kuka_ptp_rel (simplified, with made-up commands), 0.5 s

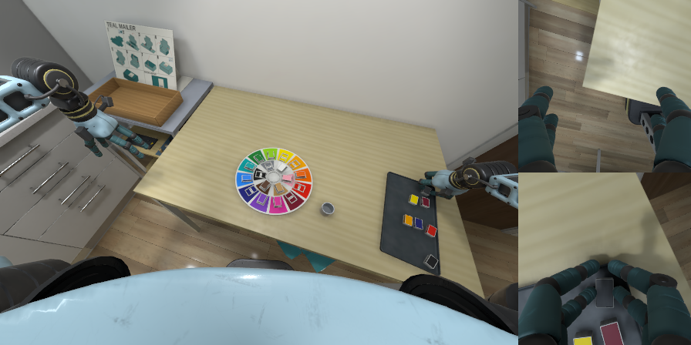R joints 65 83 -97 76 -104 38 -48, 452 -629 29, 33 -26 -91, -61 -79 0, 8, tips 19 -13 130, 19 11 129, -19 17 131, -19 -17 131. L joints 107 81 -108 98 -88 88 -73, 439 443 195, 0 0 -100, 0 -100 0, 112, tips 19 66 131, 19 -66 131, -19 -66 131, -19 66 131. Torso joints 679. Base. Camera 121 3 611, 52 3 -85, 5 -100 0

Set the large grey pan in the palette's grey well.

R: PTP_REL {A1 3.29, A2 4.77, A3 3.30, A4 9.10, A5 -3.05, A6 6.80, A7 1.08}
R: GRIP(17.0)
R: SET_thumb({thumb_x 0.0, thumb_y 0.3, thumb_z -0.9})
R: SET_ring({ring_x 0.0, ring_y 1.0, ring_z 0.1})
